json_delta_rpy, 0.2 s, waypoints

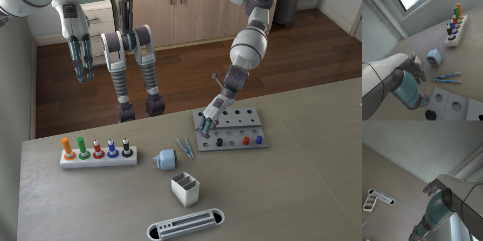R 731 -338 1367, 0 0 -100, 99 -17 0, 119, tips 21 -14 152, 30 130 154, 6 130 155. L 705 111 870, 3 -7 -100, -48 87 -7, 39, tips 21 -29 153, 34 -88 154, 9 -88 154. Camera 1579 -429 1932, -64 30 -70, 41 91 1

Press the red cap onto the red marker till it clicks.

{"right": {"position": {"x": -0.2, "y": 0.0, "z": 0.0}}, "left": {"position": {"x": 16.8, "y": 57.2, "z": -10.0}, "rotation": {"roll": 0.1, "pitch": 0.1, "yaw": 0.0}, "thumb": {"thumb_x": 0.1, "thumb_y": -0.1, "thumb_z": 0.0}, "index": {"index_x": -0.7, "index_y": -0.7, "index_z": -0.1}, "middle": {"middle_x": 0.0, "middle_y": -0.1, "middle_z": 0.0}}}
